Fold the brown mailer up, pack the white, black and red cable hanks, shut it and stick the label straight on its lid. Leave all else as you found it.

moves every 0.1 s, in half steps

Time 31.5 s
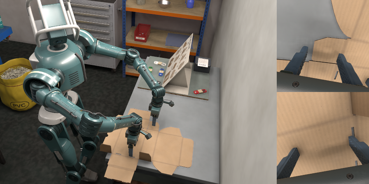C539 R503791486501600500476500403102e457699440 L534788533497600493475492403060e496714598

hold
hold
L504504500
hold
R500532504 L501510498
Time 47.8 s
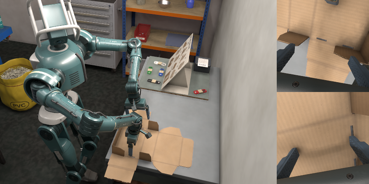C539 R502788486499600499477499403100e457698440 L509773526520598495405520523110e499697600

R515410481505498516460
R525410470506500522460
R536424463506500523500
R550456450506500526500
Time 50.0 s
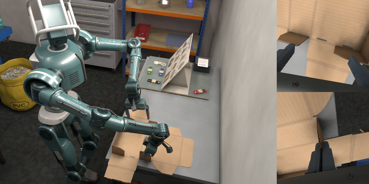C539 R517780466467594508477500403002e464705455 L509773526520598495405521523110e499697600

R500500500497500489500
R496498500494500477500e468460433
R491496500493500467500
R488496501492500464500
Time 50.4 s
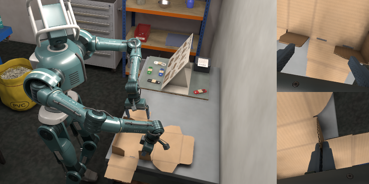C539 R515780467481598504477500403002e459699444 L509773526520598495405521523110e499697600

R487496502492500464500
R486496501491500466500e460464451 Le500506500
R485498503491500466500e463466459
R485500503491500466500
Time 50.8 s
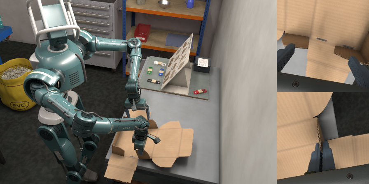C539 R512779467508600498477500403002e451691433 L509773526520598495405520523110e499697600

R485500503491500466500
R483502502493500467500
R483504502493500467500
R483506502491500466500
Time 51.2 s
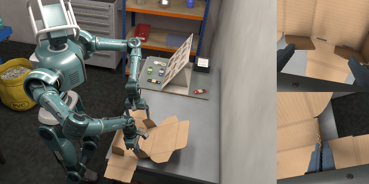C539 R509778468534594492477500403002e444689427 L509773526520598495405520523110e499696600

R485506503491500466500
R485508503491500466500e482522483
R485510503492500468500
R485510503492500468500
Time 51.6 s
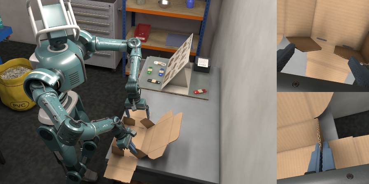C539 R506779469557581486477500403002e440694423 L509773526520598495405520523110e499697600

R489510503494500477500 L513524500498498495500
R495508502 L512528499501498503500
L509532500501498510500
L506532501503498511500
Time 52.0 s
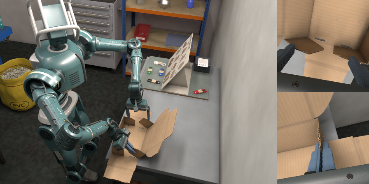C539 R504779469565574484476500403002e438698422 L509775526512599497404512524110e499698600

L506530501502498505500
R500506500499498502528
L501528503502498501500
hold
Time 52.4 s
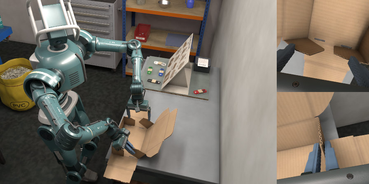C539 R504780470565574485477500403014e438699422 L510775526510599497403510523110e499699599

hold
hold
hold
L501528503501500503495
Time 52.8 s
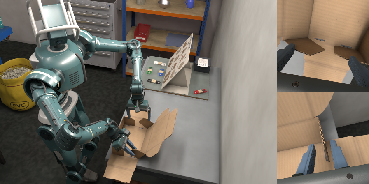C539 R504780469565574484477500403030e438699422 L510775526510599498403510523110e499699599

L495528504
R503502499 L492528507501498503483
R485476503 L487530507502498505500
R459442509502500501506 L487532507502498508482
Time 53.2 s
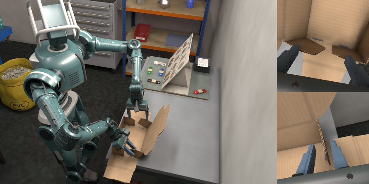C539 R502778470565574484477500403030e437698422 L509775526510599497403511523093e499699599

R447436489502500508500 L482534508504500514500
R446456457505500521510e420470459 L480534507506500519487
R451478430506500531500 L486536506506500519500
R456492417508500536507e403482466 L494532506505500512496
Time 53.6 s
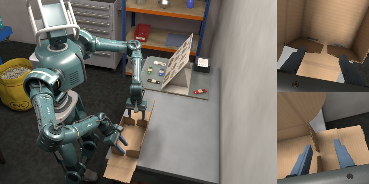C539 R492768465558580486477500403044e421691414 L506776526504600499403504523070e499699599

R461506413511500538500e412494478 L499532506
R467514414514498537503 L500530504502500505505
R475532420519496533500 L502528505502500505500
R483552427522496530503 L502526505503500504512
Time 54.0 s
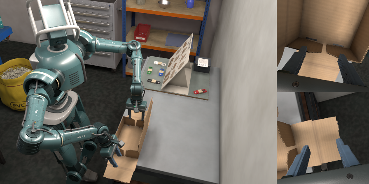C539 R483770445534594496478504403054e406691410 L505776526502600499403502523065e499700599

R486568429525496529500 L502524505
R490568431528496529503
R491566432529496527500
R490564433527496526500
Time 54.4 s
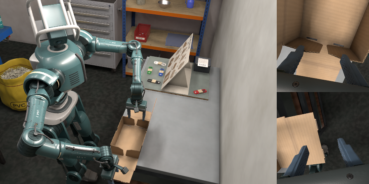C539 R480784430514598515478518404060e408694410 L506775526502600499403502523075e499700599

R493546453519496519500
R500522479
hold
hold
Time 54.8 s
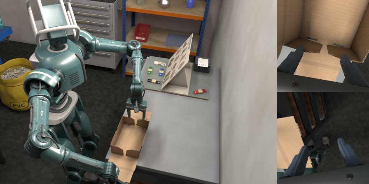C539 R479789424506597524478524406060e412697411 L506775526502600499403502523075e499700599

hold
hold
R503504499
hold
hold
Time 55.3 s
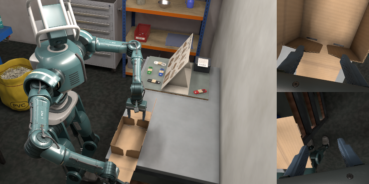C539 R479790424506597523478524405060e412697411 L506775526502600499403502523075e499700599

R504502500
hold
L499530506502500505497
R501510498 L497532505
R499520497 L496534507503500506494
R497526496502502501500 L494536506505500507500
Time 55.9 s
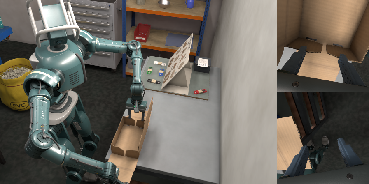C539 R479791424506597523478524405060e413697411 L505776526502600499403502523066e499700599

R497528496e510502503 L494538506504500509500
R496528498e510504503 L494538506
R498526499
R498522499
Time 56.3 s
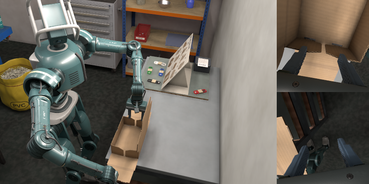C539 R478796423506597524477525406060e415699412 L505776526499600500403499523064e499700599

R501512498500502500500
hold
hold
R509500516
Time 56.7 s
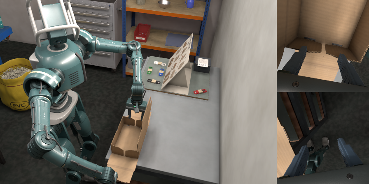C539 R478798423506597524476525406060e415699412 L505776526499600500403499523064e499700599

R512494532502500501500
R513470534513500498500
R509442525523500494500
R511426533527498492500
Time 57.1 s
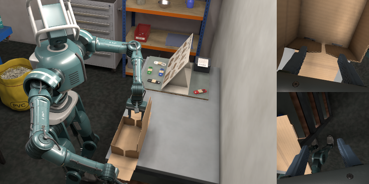C539 R479791428508595531477532408058e412698411 L505776526499600500403499523064e499700599

R514422546523498494500
R517424557
R520428568504500500503e496474498
R523440576e511474501 Le498516495
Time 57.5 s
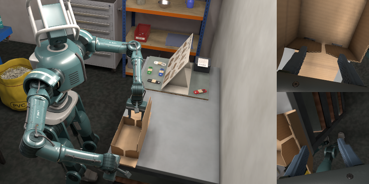C539 R482775439510591540478542412061e408694410 L505776526499600500403499523064e499700599

R525456584499500502507e522478505
R525474588502500501500e535492507
R527488589507500499503e538498509
R524500579515500497500e532504508
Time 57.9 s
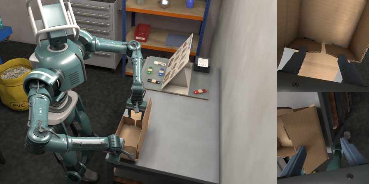C539 R486768457511590542478543412071e414691412 L505776526499600500403499523065e499700599

R521510566521500495506
R517520552521500495500
R516528545518500496500
R515528540503500499500
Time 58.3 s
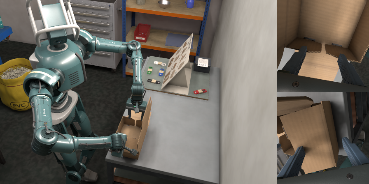C539 R489771470514583554480556419077e419695413 L505776526499600500403499523064e499700599

R512520536486500504486
R510516533473500508500
R509516525465500511481e565464531 Le498518495
R508518515460500506500
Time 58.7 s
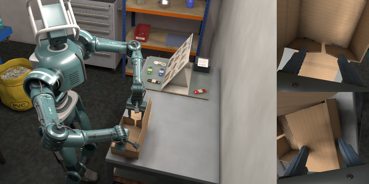C539 R491774477510591540478542412058e429691417 L505776526499600500403499523064e499700598

R506518506460500503496
R505520498461502501500e547482530
R506520497462502500496e546494532
R507522495462502498500e545500534
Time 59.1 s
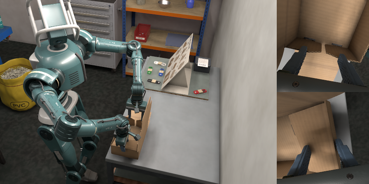C539 R491777477510599513477515404050e440687424 L505776526499600500403499523064e499700598

R509524491466504495492e538508530
R511526488480504491500e515518510
R511530488491502488493e499526497
R509538484491500491500
